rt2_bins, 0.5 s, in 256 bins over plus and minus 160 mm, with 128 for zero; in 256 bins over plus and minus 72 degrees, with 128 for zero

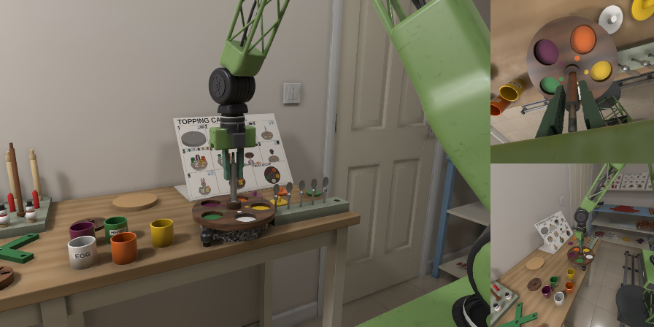R 648 170 134, 0 0 -100, -7 -100 0, 25. Base. Camera -107 529 376, 86 -45 -23, -46 -89 0

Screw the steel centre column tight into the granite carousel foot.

0 128 128 128 128 128 128 255 128 128 128
